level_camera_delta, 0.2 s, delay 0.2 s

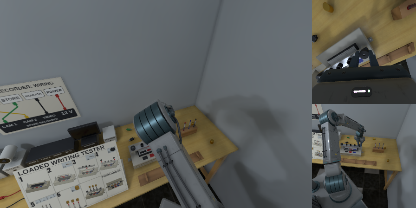R 53 692 518, -1 100 1, 100 1 -7, 28. Base. Camera 1571, 0 63 78, 100 0 0

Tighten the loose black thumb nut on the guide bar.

R500504497499501500514 B500500500
